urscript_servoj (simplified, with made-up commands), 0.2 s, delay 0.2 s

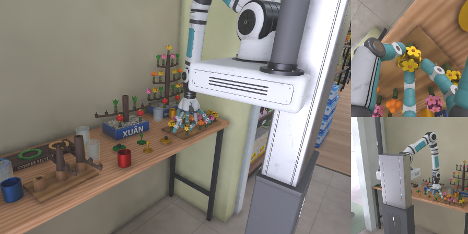R joints 26 54 121 1 5 -14, 405 -169 62, 0 0 -100, 97 -24 0, 31, tips 0 -22 147, 113 -36 129, 14 19 147, -14 19 147, -113 -37 129. Torso joints 848. Base. Camera -183 727 500, 56 -75 -34, -79 -61 5
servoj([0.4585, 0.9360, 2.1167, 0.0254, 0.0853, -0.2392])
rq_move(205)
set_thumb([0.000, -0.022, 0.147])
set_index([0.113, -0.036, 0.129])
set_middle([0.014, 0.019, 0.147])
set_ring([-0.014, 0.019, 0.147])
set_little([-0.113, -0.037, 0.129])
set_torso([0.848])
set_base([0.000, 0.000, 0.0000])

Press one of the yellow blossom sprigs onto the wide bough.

servoj([0.4022, 0.8226, 2.1583, 0.0094, 0.1576, -0.1758])
rq_move(239)
set_thumb([0.000, -0.002, 0.135])
set_index([0.105, -0.034, 0.136])
set_middle([0.002, 0.003, 0.136])
set_ring([-0.003, 0.004, 0.136])
set_little([-0.105, -0.034, 0.136])
